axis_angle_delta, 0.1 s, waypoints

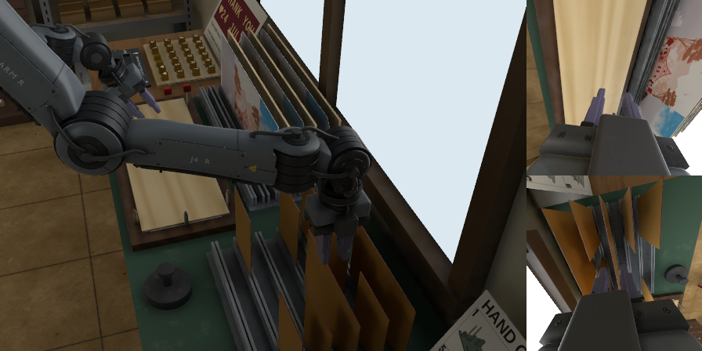R 559 -388 246, 0 0 -100, -100 0 0, 24. L 341 253 168, 49 0 -87, 87 0 49, 34. Base. Camera 223 -1054 1021, 23 74 -64, 95 -30 0

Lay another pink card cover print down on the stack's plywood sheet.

right position: 0.1 0.0 0.1; rotation: 0.85 -0.52 -0.08 0.5
left position: 6.6 0.2 3.9; rotation: 0.01 1.00 0.00 11.1; gripper: 3.1
base: 0.0 0.0 0.0
